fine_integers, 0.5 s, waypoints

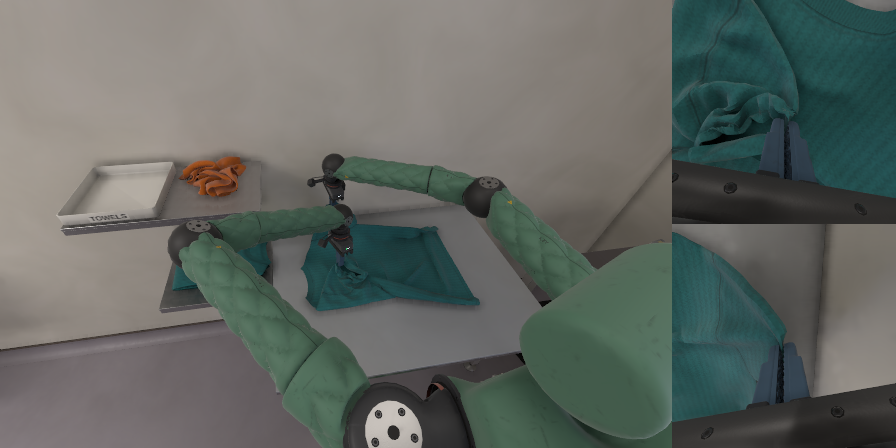R 959 239 176, 21 0 -98, 94 27 20, 3. L 746 230 57, -14 0 -99, 92 37 -13, 3. Base. Camera -29 343 966, 73 -9 -67, -11 -99 2
95938,23881,17644,17968,23595,1880,338,74622,22983,5749,-16918,-25057,1187,310,0,0,0

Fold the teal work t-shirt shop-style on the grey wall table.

95946,23851,17668,17957,23599,1888,0,74784,23076,5372,-16817,-25145,1177,83,0,0,1
